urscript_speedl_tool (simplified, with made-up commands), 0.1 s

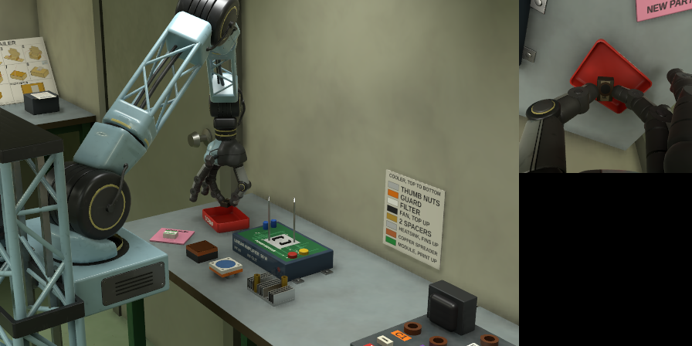R -95 813 2218, 0 100 0, -86 0 51, 18, tips 0 -22 175, 30 94 177, 0 19 177, -30 96 176. Camera 896, 0 32 95, 100 0 0

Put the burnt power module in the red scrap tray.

speedl(in_tool([-0.011, 0.022, 0.014, 0.02, -0.03, 0.13]), a=5)
rq_move(249)
set_thumb([0.000, 0.000, 0.000])
set_index([0.000, 0.000, 0.000])
set_middle([0.000, 0.000, 0.000])
set_ring([0.000, 0.000, 0.000])
